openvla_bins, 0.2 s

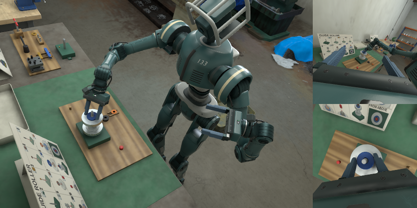R -305 51 1183, -31 90 31, -92 -37 15, 50. L 188 55 923, -96 -24 12, 26 -72 64, 110. Base. Camera 1095, 15 -68 -72

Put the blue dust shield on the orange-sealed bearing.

128 128 128 128 128 128 93 128 128 128 128 128 128 255 128 128 128
